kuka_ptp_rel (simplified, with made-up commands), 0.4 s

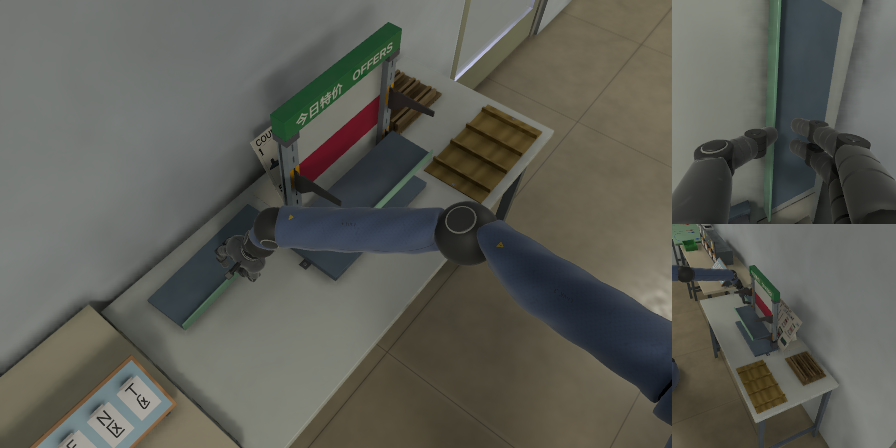R joints 81 -6 -112 43 -42 -6 118, 1067 209 70, 45 20 -87, 79 36 50, 16, tips 0 -20 176, 15 18 178, -15 18 178. Torso joints 835. Base. Camera 217 351 1399, 51 -28 -81, -48 -87 -1

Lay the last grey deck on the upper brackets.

PTP_REL {A1 -2.85, A2 -1.39, A3 -0.29, A4 -4.33, A5 1.79, A6 0.71, A7 -2.31}
GRIP(15.9)
